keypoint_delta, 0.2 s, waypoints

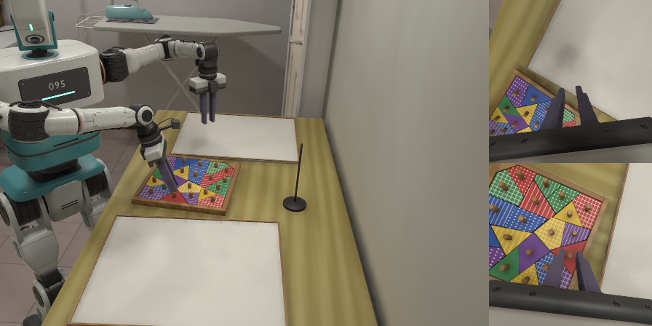R -197 767 1149, 32 95 3, 10 -1 -99, 24. L -110 687 1487, 0 100 0, 80 0 60, 24. Base. Camera 832, 2 51 86, 100 -4 0

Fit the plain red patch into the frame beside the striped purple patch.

R500478499500500500500500500 L500500500 B500500500
